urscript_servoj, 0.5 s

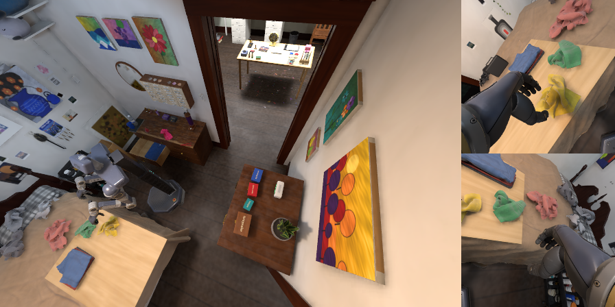R joints 7 15 -8 124 2 -102 2, 434 -194 239, 0 1 -100, 100 0 0, 50, tips 15 14 125, 21 80 125, 4 80 125, -13 80 122, -27 82 109. L joints -7 17 -11 123 -8 -104 13, 431 127 242, 0 1 -100, -100 0 0, 50, tips 15 -14 124, 21 -79 125, 4 -80 125, -13 -80 122, -27 -82 109. Torso joints 644. Base. Camera -457 1254 1782, -29 -38 -88, -70 71 -8
servoj([0.1297, 0.2607, -0.1435, 2.1697, 0.0328, -1.7761, 0.0376]) # right
rq_move(121) # right
set_thumb([0.015, 0.014, 0.125]) # right
set_index([0.021, 0.080, 0.125]) # right
set_middle([0.004, 0.080, 0.125]) # right
set_ring([-0.013, 0.080, 0.122]) # right
set_little([-0.027, 0.082, 0.109]) # right
servoj([-0.1152, 0.2906, -0.1838, 2.1461, -0.1402, -1.8076, 0.2297]) # left
rq_move(123) # left
set_thumb([0.015, -0.014, 0.124]) # left
set_index([0.021, -0.079, 0.125]) # left
set_middle([0.004, -0.080, 0.125]) # left
set_ring([-0.013, -0.080, 0.122]) # left
set_little([-0.027, -0.082, 0.109]) # left
set_torso([0.644])
set_base([0.000, 0.000, 0.0000])

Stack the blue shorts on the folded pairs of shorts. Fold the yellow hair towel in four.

servoj([0.1293, 0.2609, -0.1440, 2.1655, 0.0319, -1.7735, 0.0376]) # right
rq_move(122) # right
servoj([-0.1146, 0.2929, -0.1830, 2.1409, -0.1385, -1.8053, 0.2296]) # left
set_middle([0.004, -0.079, 0.125]) # left
set_base([-0.038, 0.093, -0.2649])
